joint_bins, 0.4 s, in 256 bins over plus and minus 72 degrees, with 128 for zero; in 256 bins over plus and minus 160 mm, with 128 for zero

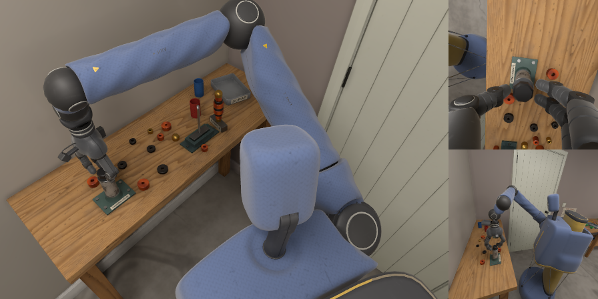R joints 127 -5 -92 98 -79 35 168, 534 289 142, 1 0 -100, 88 47 1, 45, tips 0 -35 176, 15 33 178, -15 33 178. Torso joints 453. Base. Camera -118 190 881, 60 -28 -75, -41 -91 2

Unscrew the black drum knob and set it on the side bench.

131 128 125 129 133 131 122 54 128 133 128 128 124 128 128 122 128 128 128 128 128
